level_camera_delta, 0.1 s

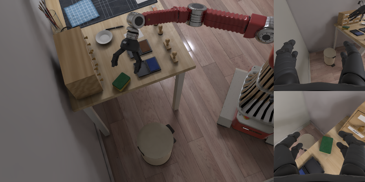R -152 1018 623, -28 66 -70, -93 -1 37, 105, tips 18 -61 147, 18 60 146, -18 60 146, -18 -60 146. L 490 932 319, -95 28 -17, -13 14 98, 126, tips 18 74 147, 18 -74 147, -18 -74 147, -18 74 147. Camera 1945, -8 90 43, 100 9 0

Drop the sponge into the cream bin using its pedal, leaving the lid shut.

R475541513499516499501t500500500i500501500m500501500r500499500 L500500500i500500500m500500500
